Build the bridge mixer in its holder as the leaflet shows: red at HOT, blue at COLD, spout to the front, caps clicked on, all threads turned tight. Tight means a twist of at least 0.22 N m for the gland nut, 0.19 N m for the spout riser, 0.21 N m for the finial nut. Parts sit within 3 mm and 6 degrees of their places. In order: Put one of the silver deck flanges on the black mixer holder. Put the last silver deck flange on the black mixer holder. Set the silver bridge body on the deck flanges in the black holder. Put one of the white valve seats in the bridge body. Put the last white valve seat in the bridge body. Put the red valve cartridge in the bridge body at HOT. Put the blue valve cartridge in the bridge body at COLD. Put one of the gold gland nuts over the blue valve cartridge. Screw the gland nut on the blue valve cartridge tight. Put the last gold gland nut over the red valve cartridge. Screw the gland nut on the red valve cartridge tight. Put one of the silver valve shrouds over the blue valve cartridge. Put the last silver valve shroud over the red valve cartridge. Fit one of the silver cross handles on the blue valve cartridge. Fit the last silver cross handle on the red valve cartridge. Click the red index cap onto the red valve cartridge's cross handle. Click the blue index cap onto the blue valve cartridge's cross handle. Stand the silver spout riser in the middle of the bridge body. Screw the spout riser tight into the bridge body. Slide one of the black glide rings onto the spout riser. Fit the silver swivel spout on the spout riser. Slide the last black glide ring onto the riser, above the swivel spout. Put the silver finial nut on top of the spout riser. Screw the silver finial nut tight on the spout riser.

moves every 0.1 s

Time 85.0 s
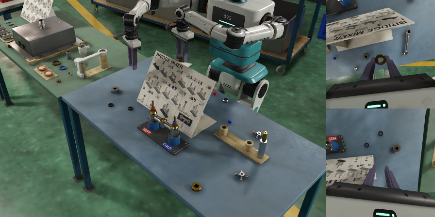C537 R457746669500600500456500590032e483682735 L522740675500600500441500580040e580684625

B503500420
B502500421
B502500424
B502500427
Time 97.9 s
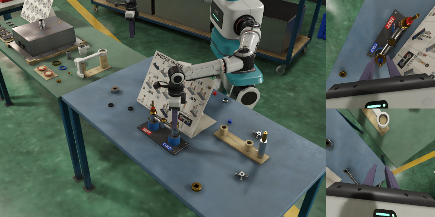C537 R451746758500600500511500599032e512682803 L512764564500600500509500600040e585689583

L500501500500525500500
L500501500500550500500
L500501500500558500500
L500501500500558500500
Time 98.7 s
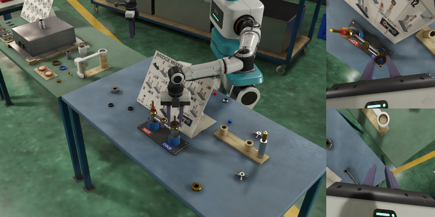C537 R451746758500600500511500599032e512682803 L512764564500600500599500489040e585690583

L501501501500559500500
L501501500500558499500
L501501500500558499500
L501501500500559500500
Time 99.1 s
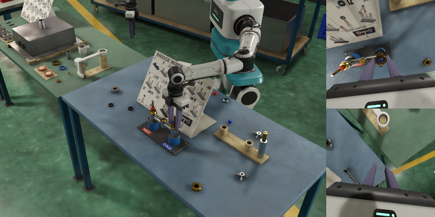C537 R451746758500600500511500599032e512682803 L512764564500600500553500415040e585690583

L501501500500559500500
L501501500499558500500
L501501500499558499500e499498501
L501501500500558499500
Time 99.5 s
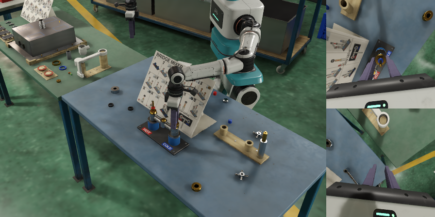C537 R451746758500600500511500599032e512682803 L512764564500600500467500405040e585690582

L501501499500558499500
L501501499499559500500
L501501499499559500500
L501501499500558500500
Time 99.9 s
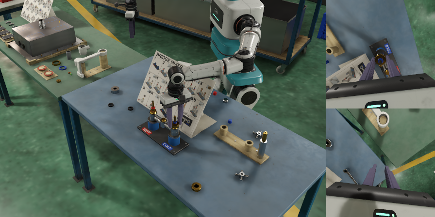C537 R451746758500600500511500599032e512682803 L512764564500600500406500466040e585691583

Re500500499 L501501499500558500500e500498500
L500501499499559500500
L500501499499559500500
L500501499500558500500
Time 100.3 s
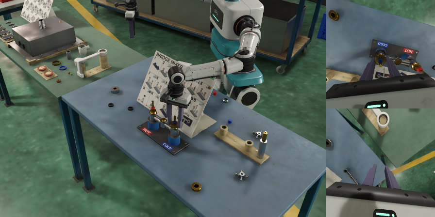C537 R451746758500600500511500599032e512682803 L512764564500600500415500552040e585691583

L500501499500558500500
L500501499500554500511
L500501499500535500500
L500501499500515500500
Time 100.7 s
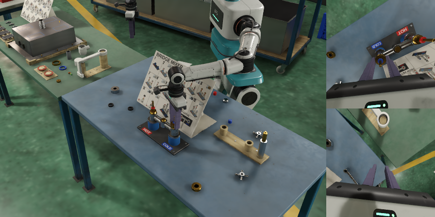C537 R451746758500600500511500599032e512682803 L512764564500600500463500593040e585691582

hold
hold
hold
hold
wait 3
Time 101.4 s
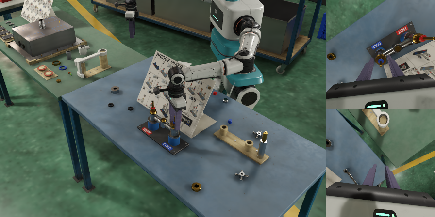C537 R451746758500600500511500599032e512682803 L512764564500600500465500594051e585691582

L500499501500476500500e500495501
L500500501500451500500
L499500500500442500500
L500500500500441500500
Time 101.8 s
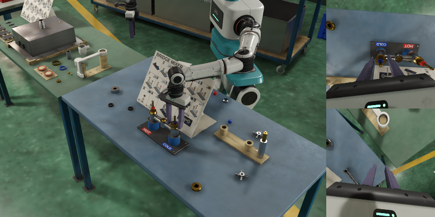C537 R451746758500600500511500599032e512682803 L512764564500600500413500549051e585690583

L500500500500442500500
L501500500500442500500
L500500500500441500500
L500500500500441501500
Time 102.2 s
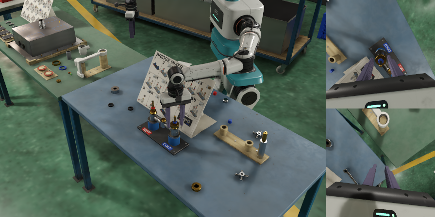C537 R451746758500600500511500599032e512682803 L512764564500600500407500462051e584691583

L500500500500442501500e500497500
L500500499500442500500
L499499500500442500500
L500500501500442500500
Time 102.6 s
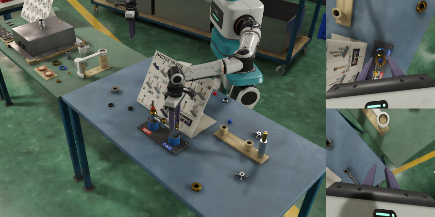C537 R451746758500600500511500599032e512681803 L512764564500600500471500404051e584690583

L500500500500442501500
L501500499500441501500
L500500500500441500500e499498501
L500500500500442500500
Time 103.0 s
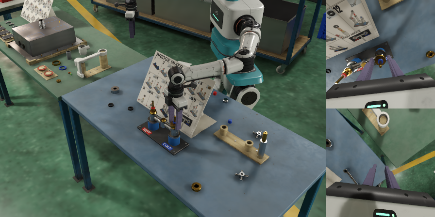C537 R451746758500600500511500599032e512681803 L512764564500600500556500417051e585690583

L499500500500442500500
L501501500500442500500
L500500501500442500500
L500500500500442500500e499496501
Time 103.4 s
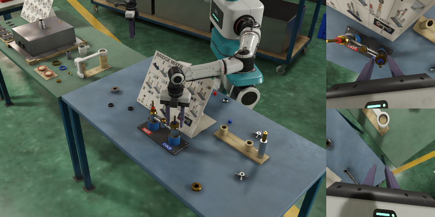C537 R451746758500600500511500599032e512681803 L512764564500600500600500492051e585690583

L500500500500442500500
L500499500500441500500
L500500500500441500500
L500500500500442500500
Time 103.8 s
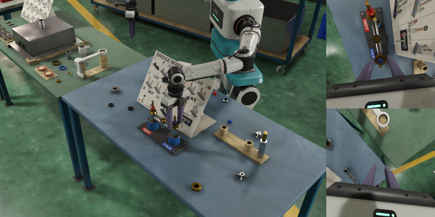C537 R451746758500600500511500599032e512681803 L512764564500600500569500573051e584689583

L500500500500442500500
L500500500500445500478
L500500500500465500500
L500500500500486500500
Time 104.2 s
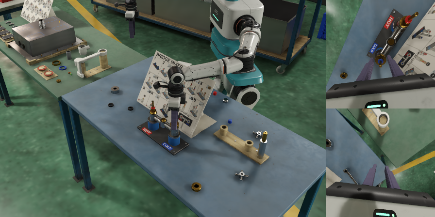C537 R451746758500600500511500599032e512681803 L512764564500600500511500599041e584690583

L501500500500496500500
hold
hold
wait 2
L500501500500525500500e499496501
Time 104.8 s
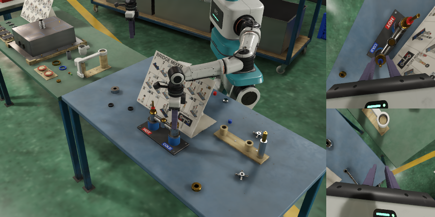C537 R451746758500600500511500599032e512681803 L512764564500600500514500599039e585690583

L500501500500550500500
L500501500500558500500
L500501500500558500500
L500501500500558500500
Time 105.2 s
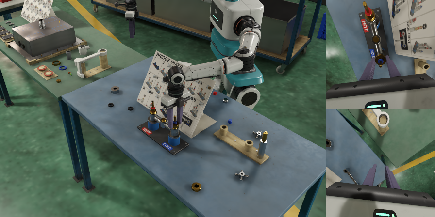C537 R451746758500600500511500599032e512682803 L512764564500600500585500553039e585689583

L500501500500559500500
L500501500500559500500
L501501500499558500500
L501501500499558500500e501497500
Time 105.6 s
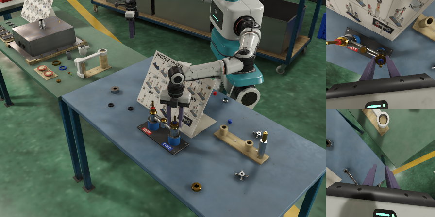C537 R451746758500600500511500599032e512682803 L512764564499600499594500467039e585690582

L500501500500559499500
L500501500500559499500
L500501500500558500500
L500501500500558500500
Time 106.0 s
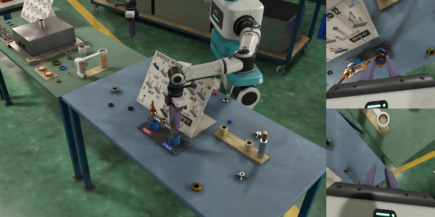C537 R451746758500600500511500599032e512682803 L512764564500600500533500406039e585690583

L500501500500558500500
L500501500500559500500
L500501500500559500500
L500501500500558500500e500496501
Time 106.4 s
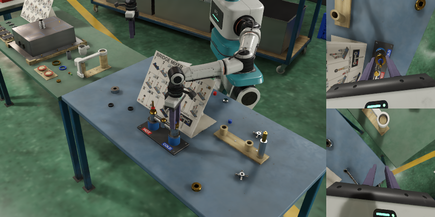C537 R451746758500600500511500599032e512682803 L512764564500600500447500415039e585691583

L500501500500558500500
L500501500500559500500
L500501500500559500500
L500501500500558500500
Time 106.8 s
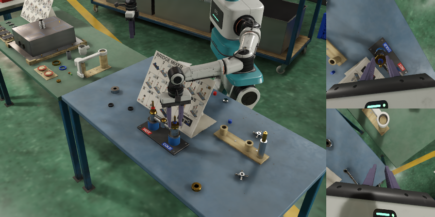C537 R451746758500600500511500599032e512682803 L512764564500600500401500488039e585690583

L500501500500558500500
L500501500500559500500
L500501500500559500500
L501501500500558500500
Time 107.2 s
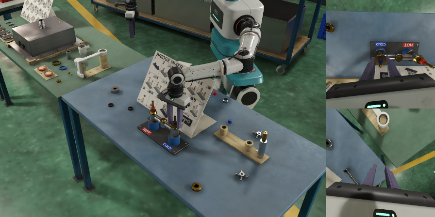C537 R451746758500600500511500599032e512682803 L512764564500600500428500570039e584691583

L501501500500554500512e501498500
L501501500500535500500
L501501500500515500500
hold
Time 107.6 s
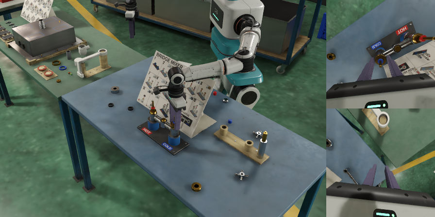C537 R451746758500600500511500599032e512681803 L512765564500600500465500594051e585691583

L500500500
L499499500
hold
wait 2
L500500500500475500500
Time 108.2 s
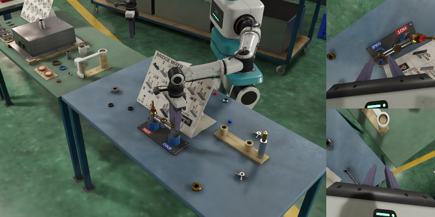C537 R451746758500600500511500599032e512681803 L512765564500600500460500592051e585691583

L500500500500451500500
L500500500500443500500
L500500500500442500500
L500500500500441500500
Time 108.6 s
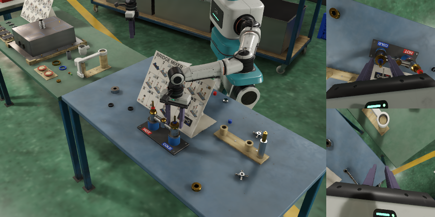C537 R451746758500600500511500599032e512681803 L512765564500600500404500529051e585691583

Re500500499 L500500500500441500500e500497500
L500500500500442500500
L500499500500442500500
L500500500500441500500
